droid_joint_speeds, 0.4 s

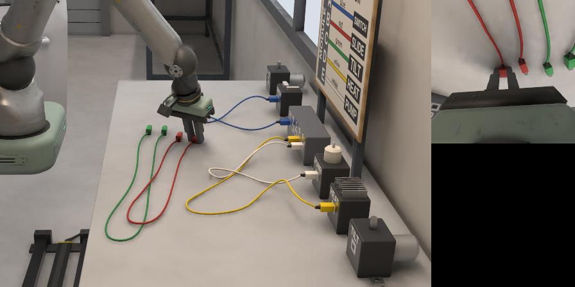R joints 46 30 34 120 4 29 -76, 494 -71 15, 18 27 -94, -82 57 0, 16. Torso joints 487. Base. Camera 410 -1608 643, 8 92 -39, 100 -8 3

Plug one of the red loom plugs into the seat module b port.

[-0.31, -0.16, -0.21, -0.25, 0.09, 0.13, 0.67, 1.00, 0.000, 0.000, 0.000, 0.000]
